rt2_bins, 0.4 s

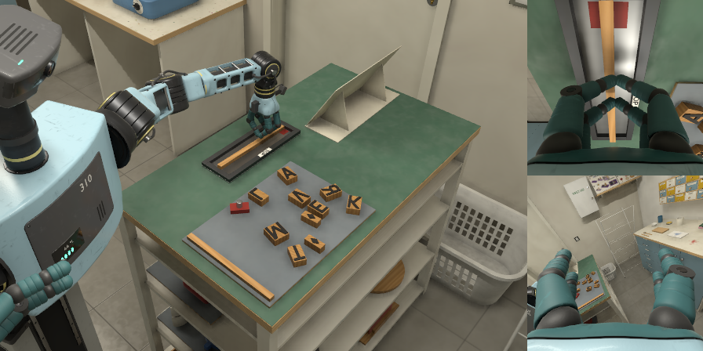R 368 -273 551, 66 75 -10, 68 -65 -34, 112, tips 19 -66 131, 19 66 131, -19 66 131, -19 -66 131. L 167 737 50, -1 -4 -100, 93 -36 0, 0, tips 18 7 128, 19 -4 127, -19 -5 127, -19 6 127. Base. Camera 659 -486 1032, -28 70 -66, 93 37 0

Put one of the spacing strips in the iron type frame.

0 128 128 128 128 128 128 0 128 128 128 128 128 128 128 128 128 128 128 128 126 129 128 127 128 129 201 128 138 130 128 115 132 128 115 132 128 141 132 128 128 128
